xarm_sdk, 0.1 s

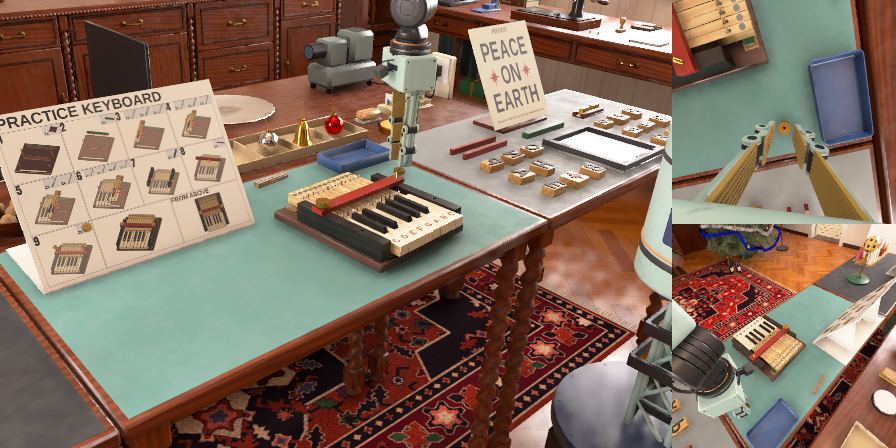R 327 -619 54, 1 0 -100, -36 -93 0, 36. Base. Camera 1451 386 624, -60 -66 -45, -75 66 3
arm.set_servo_cartesian([327.5, -619.4, 54.3, -179.9, -0.3, -21.0])
arm.set_gripper_position(176)
base.move(0.0, 0.0, 0.0)

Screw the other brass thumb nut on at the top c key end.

arm.set_servo_cartesian([327.5, -619.4, 39.3, -179.9, -0.3, -21.0])
base.move(-0.2, 0.1, 0.0)
